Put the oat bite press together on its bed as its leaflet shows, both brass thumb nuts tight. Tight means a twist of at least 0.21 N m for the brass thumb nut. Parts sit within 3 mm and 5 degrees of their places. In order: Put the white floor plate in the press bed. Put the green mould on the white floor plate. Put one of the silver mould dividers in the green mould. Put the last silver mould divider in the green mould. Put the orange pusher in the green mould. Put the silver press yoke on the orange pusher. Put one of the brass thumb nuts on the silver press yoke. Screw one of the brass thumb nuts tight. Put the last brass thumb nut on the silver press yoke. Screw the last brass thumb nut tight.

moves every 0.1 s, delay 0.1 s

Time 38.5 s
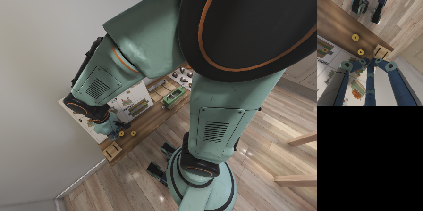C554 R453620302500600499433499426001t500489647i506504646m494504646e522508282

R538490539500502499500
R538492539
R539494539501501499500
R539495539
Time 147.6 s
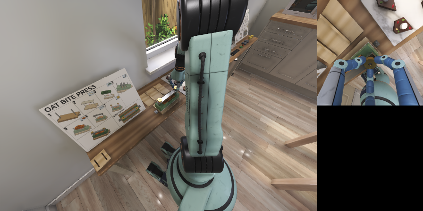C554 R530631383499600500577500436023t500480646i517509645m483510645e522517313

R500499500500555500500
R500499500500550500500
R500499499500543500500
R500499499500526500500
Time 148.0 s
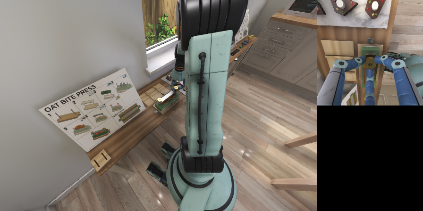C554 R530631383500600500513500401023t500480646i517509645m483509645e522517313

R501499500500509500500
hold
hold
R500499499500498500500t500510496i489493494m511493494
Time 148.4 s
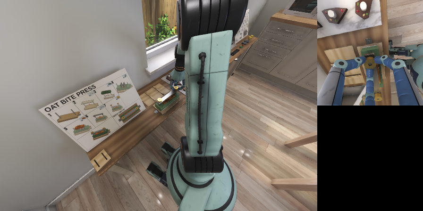C554 R530631383500600500505500400023t500480646i517509645m483509645e522517313

R500499499500493500500t500503498i496498498m504498498
R501499500500475500500t500499500i501501500m499501500
R501499500500456500500t500497500i503502500m498502500
R500499500500446500500t500496500i505502500m497503500
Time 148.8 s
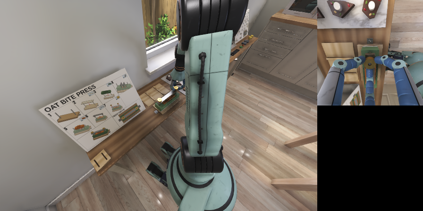C554 R531631383499600500540500408027t500478646i518511646m481510646e522517313

R500500500500445500500t500493500i507503500m495504500
R500500500500446500500t500495500i505503501m495503501
R500500500500445500500i503502501
R500500500500445500500
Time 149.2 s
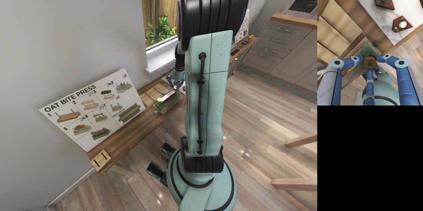C554 R531630383499600500595501468040t500472646i524514646m476513646e522517313

R500500500500445500500
R500500500500446500500
R500500500500445500500
R500500500500445500500
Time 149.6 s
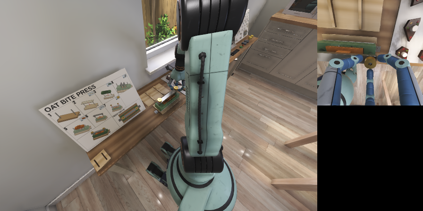C554 R531630383499600499587501549040t500472646i524514646m476514646e522517313

R500500500500445500500
R500500500500445500500
R500500500500445500500
R500500500500445500500
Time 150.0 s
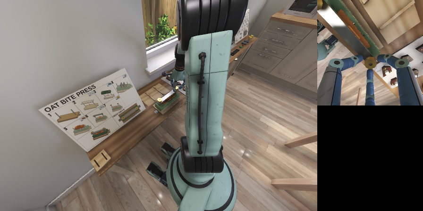C554 R531630383500600499522501598040t500472646i524514646m476514646e522517313

R500500500500446500500
R500500500500445500500
R500500500500445500500
R500500500500446500500
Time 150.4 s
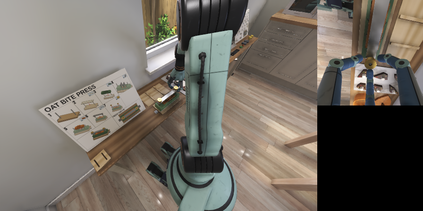C554 R531630383500600499443500582040t500472646i524514646m476514646e522517313

R500500500500445500500
R500500500500445500500
R500500500500446500500
R500500500501446500500
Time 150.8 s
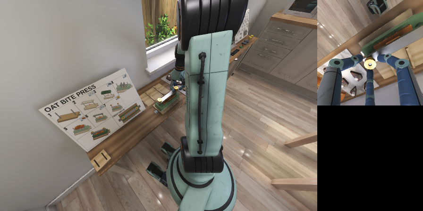C554 R531630383499600499401499513040t500472646i524514646m476514646e522517313

R500500500501445500500
R500500500500444500500
R500500500500445500500
R500500500500445500500
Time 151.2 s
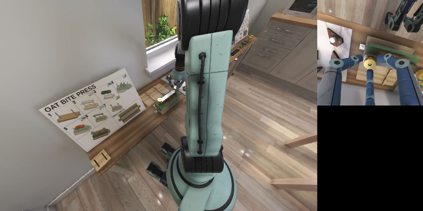C554 R530631383499600499424499435040t500472646i524514646m476514646e522517313

R500500500501449500500
R500500500501468500500
hold
hold
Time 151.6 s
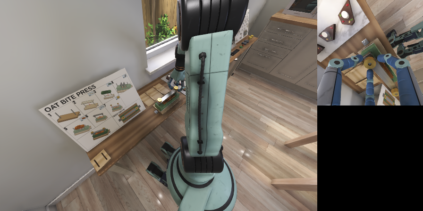C554 R530630383499600500464500407040t500472646i524514646m476514646e522517313

hold
R500500500500502500500t500511500i490494500m510495500
R500500500500504500500
R500500500500506500500t500511500i490494500m510495500
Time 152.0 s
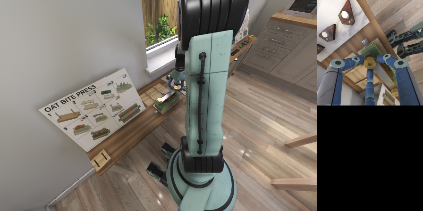C554 R530630383499600500461500408027t500479647i519511647m481511647e522517313

R500500500500511500500t500502499i496498498m504497498
R500501499499528500500t500507495i490494493m510493493
R500501499499546500500t500513493i483491489m517489489
R500500500500554500500t500514493
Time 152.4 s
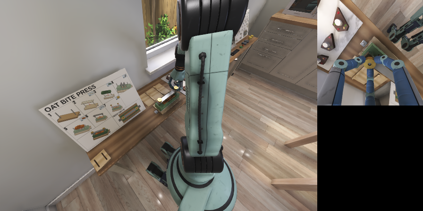C554 R530631383499600499428499431023t500480646i516509646m483510646e522517313

R501499500500555500500
R501499500499555500500m516489491
R500499500499555500500
R500499500500555500500i485490491m516488490
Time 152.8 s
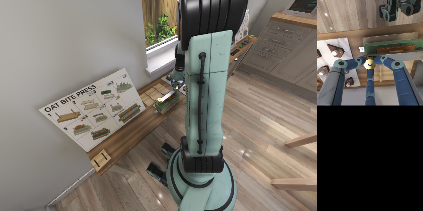C554 R530631383499600499400500508023t500480646i516510646m483511646e522517313

R501499499500555500500
R501499499500556500500
R501499499500556500500
R501499499500555501500
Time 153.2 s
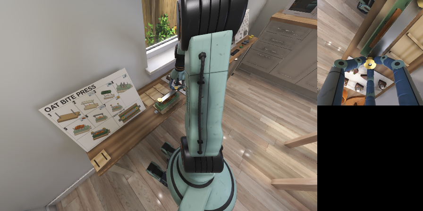C554 R531631383500600500439500580023t500481646i516510646m484511646e522517313

R501499499500555501500
R500499499499555500500
R500499499499555500500m515487490
R500499499500555500500
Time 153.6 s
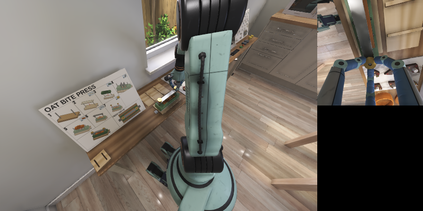C554 R530631383500600499518501598023t500481646i517510646m484511646e522517313

R500499499500555500500
R500499499500555501500
R500499499500555501500
R500499499500556500500
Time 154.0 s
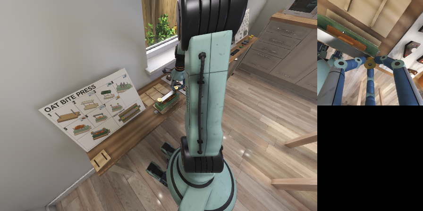C554 R531631383499600500585501552023t500480646i517509646m484510646e522517313

R500499499500555500500m514487491
R500499499500555500500
R499499499500555500500
R499499499500555500500
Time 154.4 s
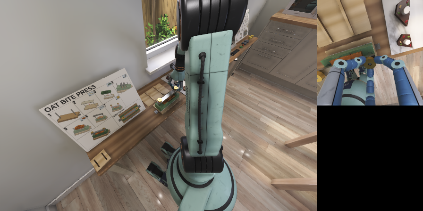C554 R531631383500600500596500472023t500480646i517509646m484510645e522517313

R500499499500555500500
R500499500500555500500
R499499500500555500500
R499499500500550501500
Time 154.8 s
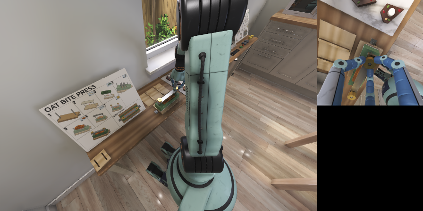C554 R531631383500600500544500410023t500480646i517509645m484510646e522517313

R500499500500543501500
R500499500500526500500i485491492m514487491
hold
hold
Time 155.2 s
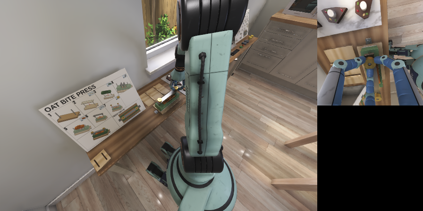C554 R531631383499600500504500400023t500480646i516509645m483509646e522517313

R500499500500500500500
Rt500510495i489493494m511490493
R500499500500498500500t500504498i496498498m504497498
R500499500500493500500t500499500i501501500m499501500
R500499501500475500500t500497500i503502500m497502500
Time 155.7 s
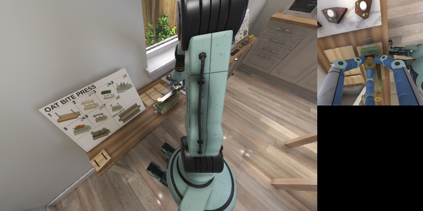C554 R531631383499600500509500400025t500479646i517510646m482510646e522517313

R500499500500456500500t500495500i504502500m496502500
R500500500500447500500t500493500i507502500m494504500
R500500500500446500500t500495501
R500500500500445500500i504502501m497502501
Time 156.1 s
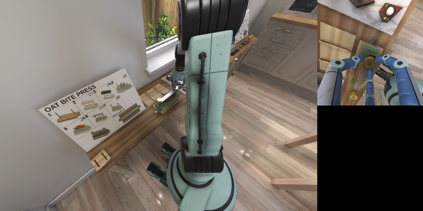C554 R531631383499600500573500432038t500472646i523513646m477513646e522517313

R500500500500445500500
R500500500500445500500
R500500500501445500500
R500500500501445500500
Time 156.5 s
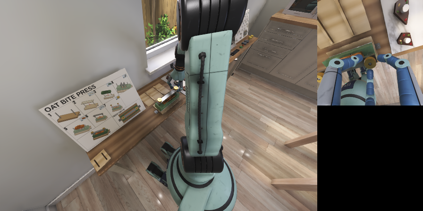C554 R530631383499600500600501509041t500471647i525514647m476514647e522517313

R500500499500446500500
R500500500500445500500
R500500500500445500500
R500500500500445500500
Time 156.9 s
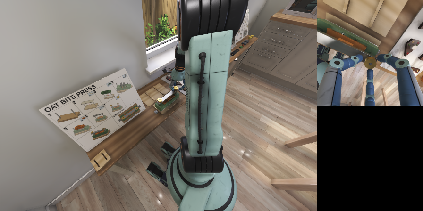C554 R530631383499600500560501580041t500471647i525514647m476514647e522517313

R500501500500445500500
R500501500500445500500
R500500500500445500500
R500499500501445500500
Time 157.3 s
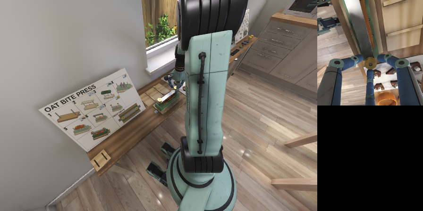C554 R530631383499600499481501598041t500471647i525514647m476514647e522517313

R500500500501446500500
R500500500500446499500
R500500500500445499500
R500500500500445500500
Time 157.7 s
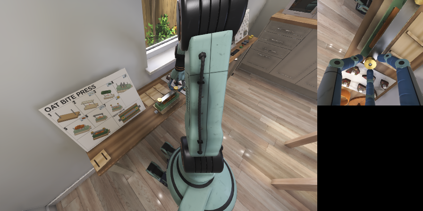C554 R531631383500600500415500552041t500471647i525514647m476514647e522517313

R500500500500446500500
R500500500500445500500
R500500500500445500500
R500500500501445500500
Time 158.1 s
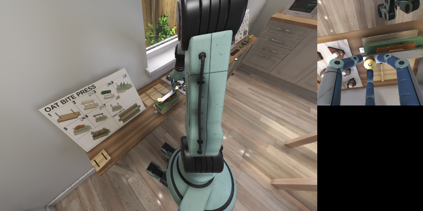C554 R531631383499600499404499472041t500471647i525514647m476514647e522517313

R500500500501449500500
R500500500500468500500
R500500500500489500500
hold
